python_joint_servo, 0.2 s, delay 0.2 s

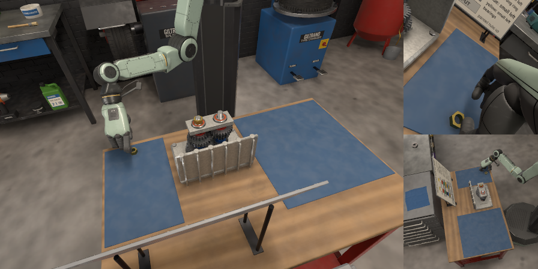R joints 32 15 87 30 -80 -56, 590 -188 52, -1 -1 -100, 91 41 -1, 22, tips 22 27 129, 23 85 131, 8 52 89, -13 48 80. Torso joints 707. Base. Camera 1082 241 666, -68 -20 -70, -23 97 -6
arm.servo_j([0.557, 0.255, 1.511, 0.520, -1.403, -0.974])
arm.gripper.move(0.022)
arm.move_thumb(0.022, 0.027, 0.129)
arm.move_index(0.023, 0.085, 0.131)
arm.move_middle(0.008, 0.052, 0.089)
arm.move_ring(-0.013, 0.048, 0.080)
torso.move(0.707)
base.move(0.000, 0.000, 0.000)

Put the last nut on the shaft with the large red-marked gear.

arm.servo_j([0.590, 0.313, 1.400, 0.559, -1.414, -1.097])
arm.move_thumb(0.022, 0.028, 0.129)
arm.move_middle(0.008, 0.052, 0.090)
